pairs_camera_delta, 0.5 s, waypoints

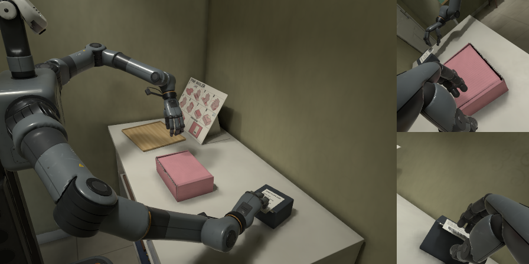R 175 249 889, 39 39 84, 54 -83 14, 32, tips 17 22 124, 26 71 124, 6 71 125, -15 71 121. L -124 -10 1221, -6 88 48, -45 -45 77, 50, tips 17 -14 124, 27 -80 125, 6 -80 125, -16 -80 121. Base. Camera 681, 3 -91 -42

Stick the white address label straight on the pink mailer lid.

R: position x=+20 y=-6 z=+16 rotation rx=-0.1 ry=+0.4 rz=+0.2 grip=+1 thumb thumb_x=+0 thumb_y=+1 thumb_z=-1 index index_x=+0 index_y=+0 index_z=+0 ring ring_x=+0 ring_y=+0 ring_z=+0 | L: position x=+1 y=+0 z=+1 rotation rx=+0.0 ry=+0.0 rz=+0.0 grip=-1 thumb thumb_x=+0 thumb_y=+0 thumb_z=+0 index index_x=+0 index_y=+0 index_z=+0 middle middle_x=+0 middle_y=+0 middle_z=+0 ring ring_x=+0 ring_y=+0 ring_z=+0 | base forward=+0 left=+0 turn_left=+0.0
